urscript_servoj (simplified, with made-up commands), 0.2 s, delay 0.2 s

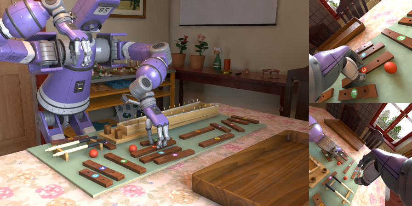R joints 136 68 -66 122 -92 92 -135, 460 -229 337, 0 0 -100, 98 17 0, 36, tips 15 21 124, 24 72 125, 6 72 125, -10 40 67. L joints 123 11 -112 78 56 -59 84, 629 -26 36, -2 0 -100, -100 0 2, 30, tips 15 -25 124, 24 -69 125, 7 -70 125, -10 -41 66. Torso joints 332. Base. Camera 1434 -779 448, -71 66 -23, 68 73 0
right: servoj([2.3790, 1.1809, -1.1511, 2.1323, -1.6092, 1.6045, -2.3632])
right: rq_move(160)
right: set_thumb([0.015, 0.021, 0.124])
right: set_index([0.024, 0.072, 0.125])
right: set_middle([0.006, 0.072, 0.125])
right: set_ring([-0.010, 0.040, 0.067])
left: servoj([2.1483, 0.1847, -1.9533, 1.3606, 0.9838, -1.0339, 1.4686])
left: rq_move(175)
left: set_thumb([0.015, -0.025, 0.124])
left: set_index([0.024, -0.069, 0.125])
left: set_middle([0.007, -0.070, 0.125])
left: set_ring([-0.010, -0.041, 0.066])
set_torso([0.332])
set_base([0.000, 0.000, 0.0000])

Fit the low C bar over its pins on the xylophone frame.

right: rq_move(158)
right: set_index([0.024, 0.073, 0.125])
left: servoj([2.1405, 0.1844, -1.9598, 1.3660, 0.9519, -1.0296, 1.4928])
left: rq_move(170)
left: set_thumb([0.015, -0.023, 0.124])
left: set_index([0.024, -0.070, 0.125])
left: set_middle([0.007, -0.071, 0.125])
left: set_ring([-0.010, -0.040, 0.067])
